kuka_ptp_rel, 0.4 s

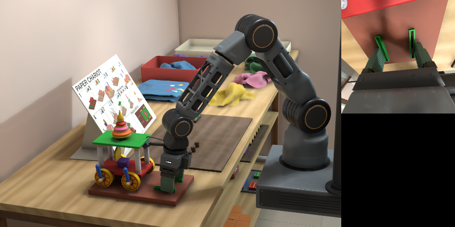R joints -37 26 113 -8 35 46, 419 249 38, 13 0 -99, -4 -100 0, 74. Torso joints 408. Base. Camera -93 1675 815, 31 -88 -35, -95 -32 -5

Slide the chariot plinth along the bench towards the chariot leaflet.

PTP_REL {A1 2.46, A2 2.81, A3 -4.87, A4 1.09, A5 1.74, A6 -5.36}
GRIP(63.8)
